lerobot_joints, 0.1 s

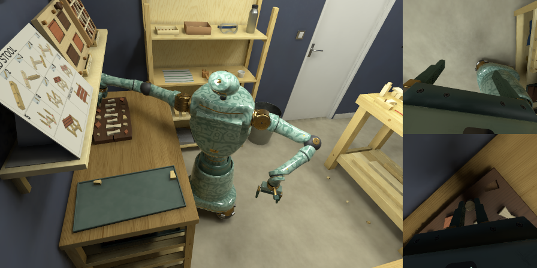R joints 119 116 -82 51 96 -100 -129, 83 -877 922, 2 -34 -94, -100 -5 0, 22. L joints 26 81 -46 124 86 -81 67, 348 383 701, 0 0 -100, 0 -100 0, 110. Torso joints 213. Base. Camera 1269 128 1869, -75 -15 -64, -26 96 8
{"right_j1.pos": 118.8, "right_j2.pos": 116.4, "right_j3.pos": -81.8, "right_j4.pos": 51.3, "right_j5.pos": 95.7, "right_j6.pos": -100.4, "right_j7.pos": -129.5, "right_grip.pos": 20, "left_j1.pos": 26.4, "left_j2.pos": 81.3, "left_j3.pos": -46.1, "left_j4.pos": 124.3, "left_j5.pos": 85.6, "left_j6.pos": -81.0, "left_j7.pos": 67.3, "left_grip.pos": 100, "t1.pos": 213.2, "forward.pos": 0.0, "left.pos": 0.0, "turn_left.pos": 0.0}

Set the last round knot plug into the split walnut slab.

{"right_j1.pos": 119.3, "right_j2.pos": 116.5, "right_j3.pos": -83.1, "right_j4.pos": 51.2, "right_j5.pos": 95.6, "right_j6.pos": -99.4, "right_j7.pos": -129.9, "right_grip.pos": 0, "left_j1.pos": 26.4, "left_j2.pos": 81.3, "left_j3.pos": -46.1, "left_j4.pos": 124.3, "left_j5.pos": 85.6, "left_j6.pos": -81.1, "left_j7.pos": 67.3, "left_grip.pos": 100, "t1.pos": 213.2, "forward.pos": -0.1, "left.pos": 0.0, "turn_left.pos": 0.0}
